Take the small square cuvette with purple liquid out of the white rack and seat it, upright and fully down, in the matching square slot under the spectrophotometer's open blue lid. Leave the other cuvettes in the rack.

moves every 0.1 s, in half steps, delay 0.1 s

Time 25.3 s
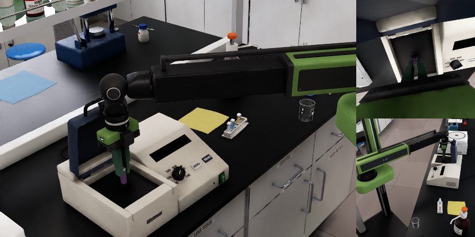C530 R452715548500600500570500572012e476647551

R500536500e502536500
R500532500e502532500
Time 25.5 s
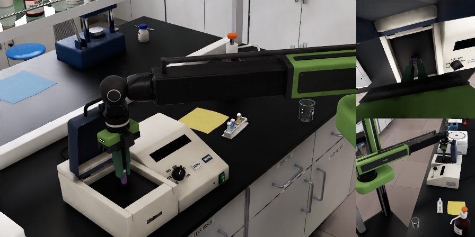C530 R452717548500600500570500572012e476649551

hold
hold
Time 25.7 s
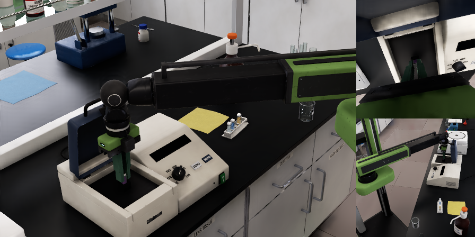C530 R452719548500600500570500572012e477652551

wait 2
R498502500500500500500
hold
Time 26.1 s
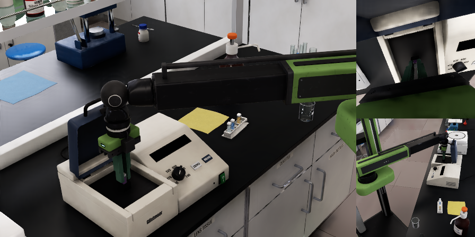C530 R452720548500600500570500572012e476653551

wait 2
R498502500500500500516
hold
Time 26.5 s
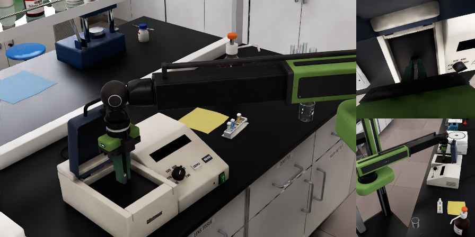C530 R452720548500600500570500572012e476653551

hold
hold
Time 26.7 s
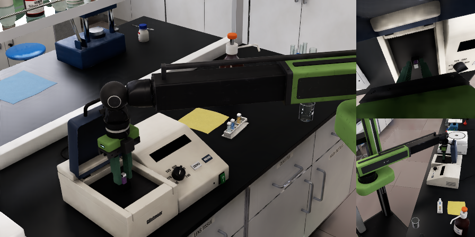C530 R451720548500600500570500572028e476653551

hold
hold
